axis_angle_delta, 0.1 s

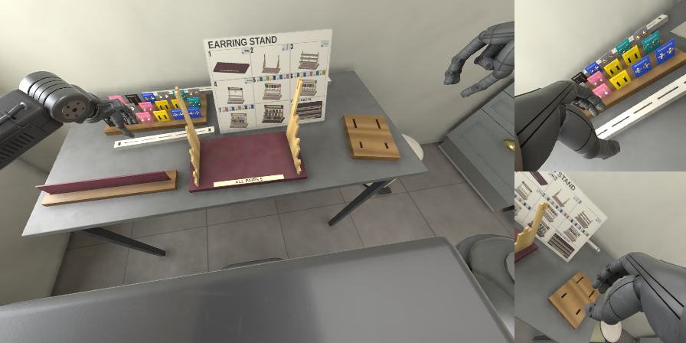R 362 -399 1098, 0 0 -100, 100 1 0, 22, tips 13 22 104, 19 56 105, 6 57 105, -8 34 56, -18 32 50. L 560 299 891, -2 -10 -99, -99 -14 3, 46, tips 13 -10 104, 20 -69 105, 5 -69 105, -8 -33 56, -18 -33 50. Base. Camera 120 -10 1299, 51 -7 -86, -14 -99 0

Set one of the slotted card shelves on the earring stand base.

right position: 0.0 0.0 0.0; rotation: 0.97 0.17 0.16 0.1; thumb: -0.1 -0.1 0.0; index: 0.0 0.0 0.0; ring: -0.1 0.0 0.0; little: 0.0 0.0 -0.1
left position: 1.7 -2.6 1.2; rotation: 0.79 -0.18 -0.59 6.2; gripper: 4.6; thumb: 0.0 0.0 0.0; index: -0.1 0.0 0.0; middle: 0.0 0.0 0.0; little: 0.0 0.0 0.0
base: 0.0 0.0 0.0
